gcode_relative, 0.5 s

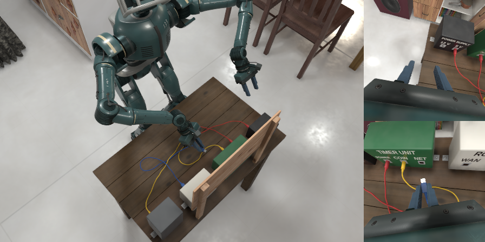R 578 -147 874, 57 17 -81, 30 -95 1, 14. L 546 243 923, 60 0 -80, 0 -100 0, 50. Base. Camera 984 -654 2246, -36 34 -87, 69 73 0

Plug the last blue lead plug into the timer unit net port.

T1 G91 G1 X25.3 Y19.7 Z-12.3 A0.3 B-0.3 C-15.5 S0.0
